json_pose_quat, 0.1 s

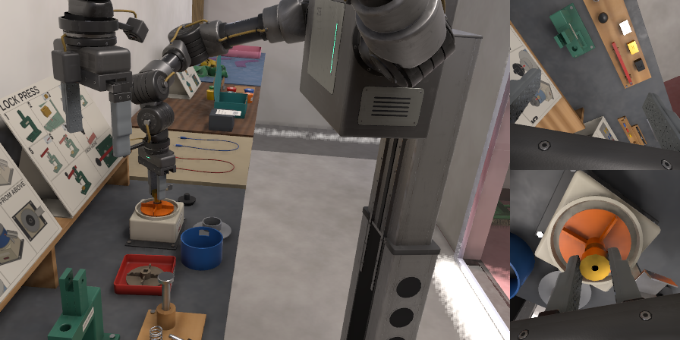R 489 -189 124, 0 0 -100, 59 -81 0, 29. L 532 341 468, 0 0 -100, -64 77 0, 110. Base. Camera 410 965 685, -14 -91 -39, -99 13 7
{"right": {"position": [0.489, -0.189, 0.124], "rotation": [0.001, -0.951, -0.310, 0.001], "gripper": 0.029}, "left": {"position": [0.532, 0.341, 0.468], "rotation": [0.001, 0.343, -0.939, -0.001], "gripper": 0.110}, "base": [0.000, 0.000, 0.000]}

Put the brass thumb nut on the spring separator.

{"right": {"position": [0.489, -0.188, 0.124], "rotation": [0.001, -0.997, -0.071, 0.001], "gripper": 0.022}}
